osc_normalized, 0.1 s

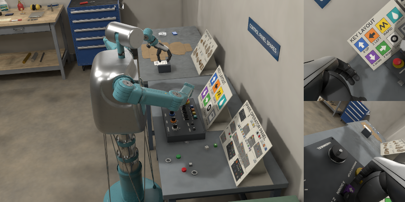R 410 182 75, 0 0 -100, 1 100 0, 6, tips 16 32 124, 16 60 125, 7 45 63. L 308 424 319, 1 0 -100, -100 -1 -1, 38, tips 15 -20 124, 24 -73 126, 6 -74 125. Base. Camera 124 -1700 1304, 3 85 -53, 100 -7 -6

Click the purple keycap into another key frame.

[0.000, 0.000, 0.000, 0.000, 0.000, 0.000, 1.00, 0.000, 0.000, 0.000, 0.000, 0.000, 0.000, 0.000, 0.000, 0.000, 0.000, 0.000, 0.000, 0.000, 0.000, 0.000, 0.20, 0.000, 0.000, 0.000, 0.000, 0.000, 0.000, 0.000, 0.000, 0.000, 0.000, 0.000, 0.000]
